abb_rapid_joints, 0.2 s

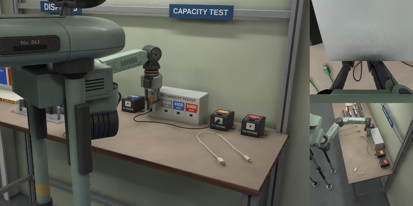R joints -77 97 80 83 85 99 -29, 699 334 912, 3 1 -100, 37 -93 0, 30. Torso joints 618. Base. Camera -248 -858 1375, 60 75 -28, 78 -63 2
MoveAbsJ [-77.4,97.3,80.2,83.3,84.6,99.1,-28.7], vmax, fine, tool0;
g_MoveTo 30.1;
Set_torso [618.0];
Set_base [0.0,0.0,0.0];

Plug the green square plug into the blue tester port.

MoveAbsJ [-83.3,97.9,77.6,92.8,86.1,95.9,-32.6], vmax, fine, tool0;
Set_base [0.1,0.0,0.0];
